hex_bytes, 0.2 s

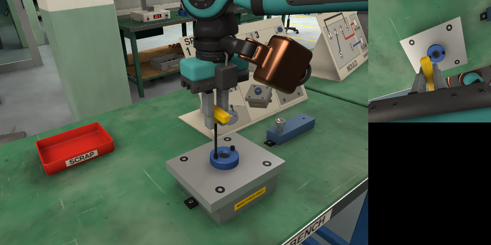R 42 247 452, 0 100 -1, 90 1 44, 15. Camera 422, -3 48 88, 100 7 0

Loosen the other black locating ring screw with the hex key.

7FC7FD7E47F3817550FF0
